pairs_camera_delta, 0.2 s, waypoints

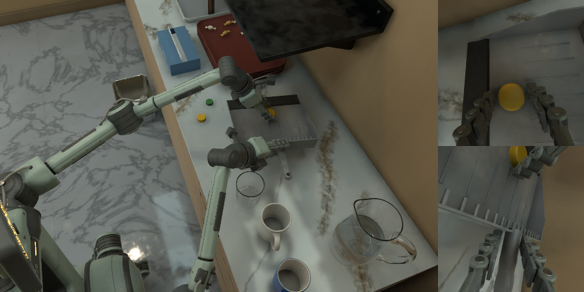R 174 6 972, 66 -9 74, 59 -54 -60, 29. L 155 -110 1067, 54 35 77, 23 81 -54, 51. Camera 1782, 0 -55 -83

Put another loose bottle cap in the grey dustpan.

R: position x=+0 y=+0 z=-1 rotation rx=+0.5 ry=+0.0 rz=+0.0 grip=-29 | L: position x=-16 y=-12 z=-13 rotation rx=+0.0 ry=-1.3 rz=-0.7
